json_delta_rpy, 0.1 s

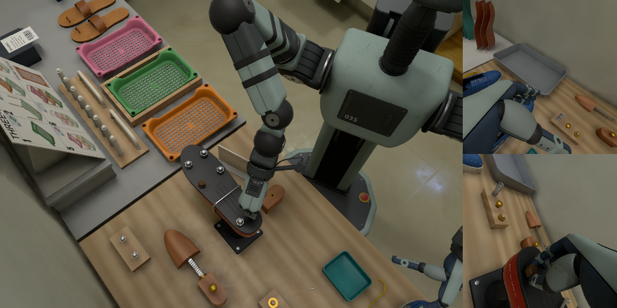R 455 -167 186, 6 -1 -100, 100 7 6, 3, tips 4 27 104, 15 47 105, 5 38 52, -9 36 46. L 530 158 355, 24 -75 -61, -78 -52 33, 81, tips 13 10 103, 18 -89 104, 3 -89 105, -11 -90 102. Base. Camera 775 -76 1093, -43 -20 -88, -43 90 0

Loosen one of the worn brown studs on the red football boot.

{"right": {"position": {"x": -1.0, "y": -0.2, "z": -0.7}, "rotation": {"roll": 0.1, "pitch": 1.0, "yaw": 10.6}, "grip": 0.00, "index": {"index_x": -0.7, "index_y": 0.7, "index_z": 1.3}}, "left": {"position": {"x": -0.4, "y": -0.6, "z": 0.3}}, "base": {"forward": 0.0, "left": -0.1, "turn_left": 0.0}}
